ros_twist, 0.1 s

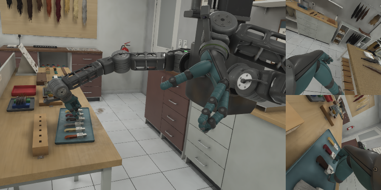R 571 -375 35, -46 8 -88, -18 -98 1, 24, tips 15 20 125, 15 75 125, 6 43 74, -10 40 66. L 453 456 380, 81 1 -59, 25 -91 33, 96, tips 15 12 123, 21 -106 124, 4 -106 125, -13 -107 122. Base. Camera 692 826 512, -36 -89 -28, -93 36 8

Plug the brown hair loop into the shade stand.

right_twist: {linear: {x: 0.000, y: 0.003, z: -0.031}, angular: {x: 0.00, y: 0.00, z: 0.00}}
right_gripper: {position: 0.017}
right_thumb: {thumb_x: 0.000, thumb_y: 0.014, thumb_z: 0.000}
right_index: {index_x: 0.000, index_y: -0.022, index_z: 0.000}
right_middle: {middle_x: 0.000, middle_y: 0.000, middle_z: 0.000}
right_ring: {ring_x: 0.000, ring_y: 0.000, ring_z: 0.000}
left_twist: {linear: {x: 0.000, y: 0.000, z: 0.000}, angular: {x: 0.00, y: 0.00, z: 0.00}}
left_gripper: {position: 0.096}
left_thumb: {thumb_x: 0.000, thumb_y: 0.000, thumb_z: 0.000}
left_index: {index_x: 0.000, index_y: 0.000, index_z: 0.000}
left_middle: {middle_x: 0.000, middle_y: 0.000, middle_z: 0.000}
left_ring: {ring_x: 0.000, ring_y: 0.000, ring_z: 0.000}
cmd_vel: {linear: {x: 0.000, y: 0.000}, angular: {z: 0.00}}
